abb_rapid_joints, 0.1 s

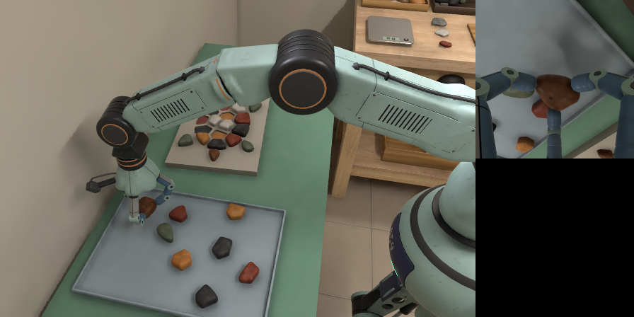R joints 2 61 54 0 62 86, 671 -26 54, 0 0 -100, 3 -100 0, 45, tips 0 -31 134, 26 14 133, -27 15 133. Torso joints 322. Base. Camera 388 532 765, 9 -72 -69, -99 -11 -1
MoveAbsJ [2.1,60.9,53.5,0.0,61.9,86.0], vmax, fine, tool0;
g_MoveTo 45.2;
Set_thumb [0.0,-31.1,133.7];
Set_index [25.9,14.1,132.9];
Set_middle [-27.4,15.0,132.7];
Set_torso [322.1];
Set_base [0.0,0.0,0.0];

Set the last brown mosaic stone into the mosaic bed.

MoveAbsJ [2.3,60.0,54.0,0.0,62.4,84.4], vmax, fine, tool0;
g_MoveTo 30.5;
Set_thumb [0.0,-21.1,129.7];
Set_index [10.9,7.1,124.9];
Set_middle [-12.4,8.0,125.7];
Set_base [0.0,0.1,0.0];
